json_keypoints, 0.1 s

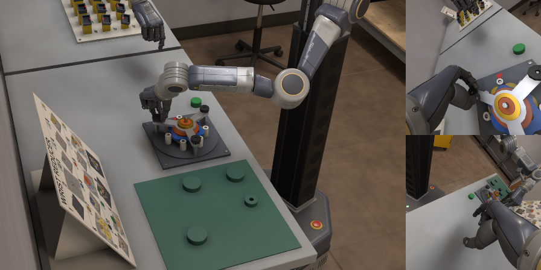R 338 -335 133, 0 0 -100, -1 100 0, 40, tips 15 9 124, 15 84 125, 6 43 74, -10 40 66, -21 39 60. L 519 -57 73, -1 -1 -100, 11 99 -1, 15, tips 15 -31 123, 23 -56 123, 6 -65 126, -10 -43 55, -22 -42 51. Base. Camera 1349 1069 1125, -52 -58 -63, -77 64 4
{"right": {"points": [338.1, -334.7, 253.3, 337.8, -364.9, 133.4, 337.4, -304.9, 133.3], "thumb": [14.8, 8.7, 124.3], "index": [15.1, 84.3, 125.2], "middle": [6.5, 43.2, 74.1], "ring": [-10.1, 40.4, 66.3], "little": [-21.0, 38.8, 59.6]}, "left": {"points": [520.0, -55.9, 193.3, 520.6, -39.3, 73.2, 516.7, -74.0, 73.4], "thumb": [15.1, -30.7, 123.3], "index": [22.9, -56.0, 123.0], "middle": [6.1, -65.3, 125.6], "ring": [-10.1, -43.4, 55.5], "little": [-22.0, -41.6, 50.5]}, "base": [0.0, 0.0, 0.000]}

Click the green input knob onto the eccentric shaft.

{"right": {"points": [339.0, -335.3, 252.9, 338.5, -365.3, 132.9, 338.1, -305.7, 132.8], "thumb": [14.8, 8.8, 124.3], "index": [14.6, 84.6, 125.1], "middle": [5.7, 43.5, 74.1], "ring": [-10.2, 40.4, 65.9], "little": [-21.1, 39.2, 59.3]}, "left": {"points": [520.5, -56.8, 193.3, 520.1, -47.5, 73.3, 517.8, -67.3, 73.4], "thumb": [7.2, -61.4, 108.9], "index": [22.4, -54.2, 122.5], "middle": [5.3, -45.3, 116.0], "ring": [-10.2, -43.6, 55.3], "little": [-21.1, -40.8, 51.0]}, "base": [-0.1, 0.0, 0.000]}
